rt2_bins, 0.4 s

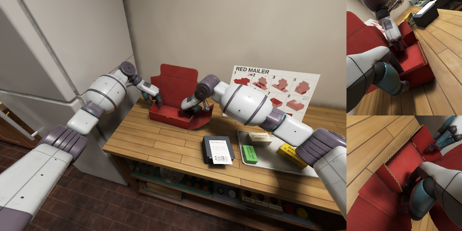R 775 -138 28, 21 -33 -92, 33 91 -25, 0, tips 25 44 133, 29 65 135, 9 56 78. L 838 92 57, 5 -14 -99, 20 97 -13, 0, tips 23 -47 152, 23 -78 154, 9 -55 78. Base. Head -2 44. Camera 193 -2 594, 71 -2 -70, -3 -100 0

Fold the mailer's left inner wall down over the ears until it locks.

0 128 128 128 128 128 128 255 128 128 128 128 128 128 128 128 128 128 129 129 115 132 127 255 128 127 128 129 130 127 128 128 128 128 128 128 128 128
